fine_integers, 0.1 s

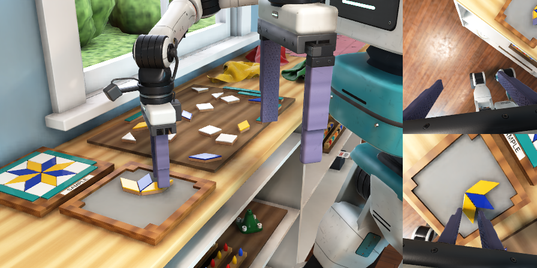R 475 -134 41, 0 0 -100, 4 -100 0, 36. L 340 180 252, 0 0 -100, 0 -100 0, 128. Base. Camera 571 701 485, -20 -90 -39, -97 22 -2
47488,-13413,4109,31362,700,38,3609,34003,18020,25157,31412,-3,-7,12800,0,0,0

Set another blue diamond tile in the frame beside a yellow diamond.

45723,-15543,5409,31369,685,35,4109,34010,17972,25159,31416,-2,-3,12800,-3,0,0
